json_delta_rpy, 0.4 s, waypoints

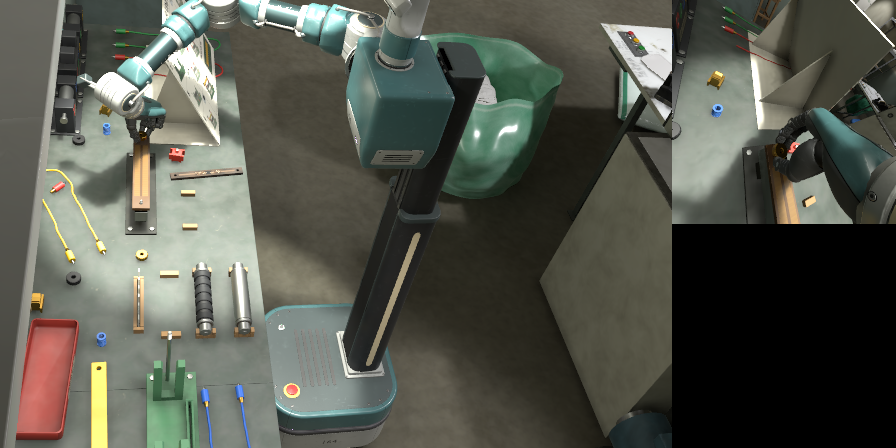R 542 -218 93, -2 -1 -100, -59 -81 2, 18, tips 14 30 124, 24 62 125, 7 63 125, -10 42 56, -22 42 51. Base. Camera 574 1259 1389, -25 -65 -72, -97 18 18

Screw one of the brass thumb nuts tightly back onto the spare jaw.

{"arm": {"position": {"x": 1.6, "y": -2.3, "z": 0.0}, "rotation": {"roll": 0.0, "pitch": -0.8, "yaw": -51.6}, "grip": 0.04, "thumb": {"thumb_x": 3.3, "thumb_y": 17.1, "thumb_z": -4.9}, "index": {"index_x": -1.3, "index_y": -6.8, "index_z": -2.1}, "middle": {"middle_x": -0.9, "middle_y": -8.8, "middle_z": -3.8}, "ring": {"ring_x": 0.0, "ring_y": 1.8, "ring_z": -0.8}, "little": {"little_x": 0.7, "little_y": -1.0, "little_z": 1.2}}, "base": {"forward": -0.6, "left": -0.7, "turn_left": 0.0}}
